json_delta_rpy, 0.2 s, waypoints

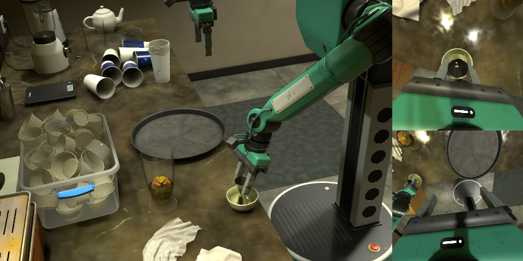R 570 99 388, 0 0 -100, 0 -100 0, 110. L 560 422 80, 34 5 -94, 16 -99 0, 42. Camera 890 1431 922, -17 -83 -52, -97 24 -7

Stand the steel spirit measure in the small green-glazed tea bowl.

{"right": {"position": {"x": -0.1, "y": -0.1, "z": 0.1}, "rotation": {"roll": 0.1, "pitch": -0.1, "yaw": 0.0}}, "left": {"position": {"x": -0.1, "y": 0.2, "z": -0.2}, "grip": 0.58}}
